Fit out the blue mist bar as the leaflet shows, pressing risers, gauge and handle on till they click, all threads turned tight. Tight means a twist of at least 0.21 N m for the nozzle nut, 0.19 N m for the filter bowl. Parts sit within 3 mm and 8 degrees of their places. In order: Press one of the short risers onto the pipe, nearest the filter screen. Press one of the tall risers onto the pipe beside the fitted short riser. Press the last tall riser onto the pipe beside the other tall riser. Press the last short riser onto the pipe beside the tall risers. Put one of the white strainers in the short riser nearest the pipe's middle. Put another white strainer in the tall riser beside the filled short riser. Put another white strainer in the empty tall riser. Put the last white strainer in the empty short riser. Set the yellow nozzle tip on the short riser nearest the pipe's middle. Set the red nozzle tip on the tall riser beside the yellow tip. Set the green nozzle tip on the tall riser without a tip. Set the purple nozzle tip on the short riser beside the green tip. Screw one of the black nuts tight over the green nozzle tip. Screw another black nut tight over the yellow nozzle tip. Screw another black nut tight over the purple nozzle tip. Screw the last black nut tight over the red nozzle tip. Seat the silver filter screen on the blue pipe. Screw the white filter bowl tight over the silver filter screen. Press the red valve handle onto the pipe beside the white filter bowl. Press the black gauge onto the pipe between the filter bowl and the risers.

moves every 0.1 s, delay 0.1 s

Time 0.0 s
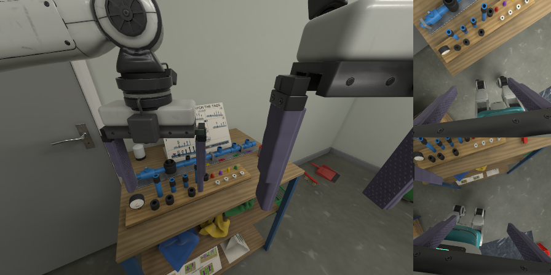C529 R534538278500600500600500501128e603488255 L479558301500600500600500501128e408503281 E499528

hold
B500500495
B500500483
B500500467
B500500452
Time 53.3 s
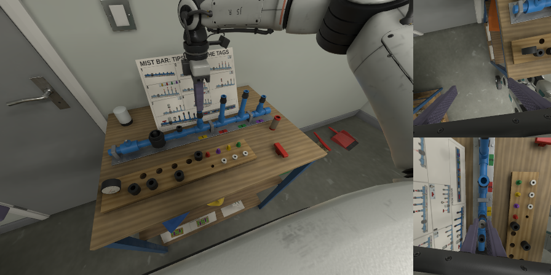C549 R492582358500600500524500403018e555509317 L388573260500600500595500531128e367531193 E482549

R500506499
R500505500
R500505500
R500506500
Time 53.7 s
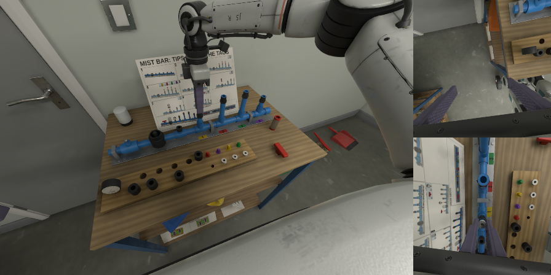C549 R492585358500600500524500403018e555510318 L388573260500600500595500531128e367531193 E482549

R500506500
R500500500
hold
hold
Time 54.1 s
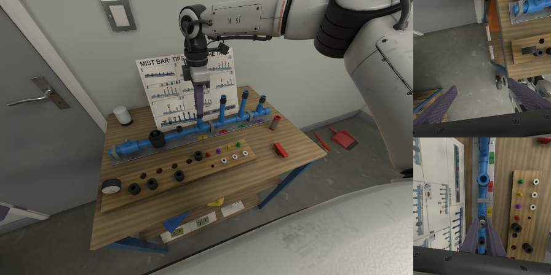C549 R492585358500600500524500403018e555510318 L388573260500600500595500531128e367531193 E482549

hold
hold
hold
R500500500500500500516
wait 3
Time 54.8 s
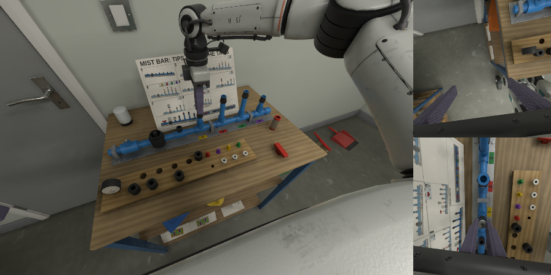C549 R492585358500600500524500403034e555510318 L388573260500600500595500531128e367531193 E482549

R500499500
R501490499
R502481498
R505480490
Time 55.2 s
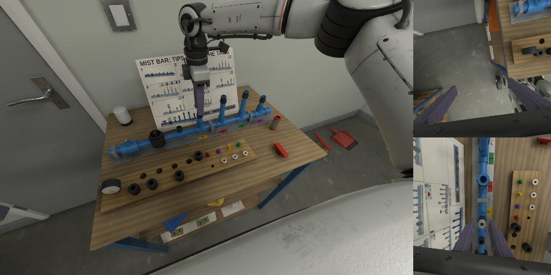C549 R493581358500600500524500403034e556508317 L388573260500600500595500531128e367531193 E482549

R510486481
R517498472
R521511464
R522519461
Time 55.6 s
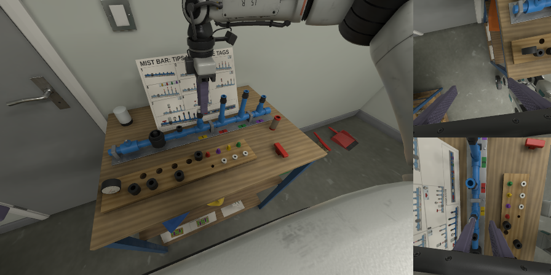C549 R499580346500600501524501403034e568504315 L388573260500600500595500531128e367531193 E482549

R522523461e530499494
R522527461e526500494
R521528462
R520531464
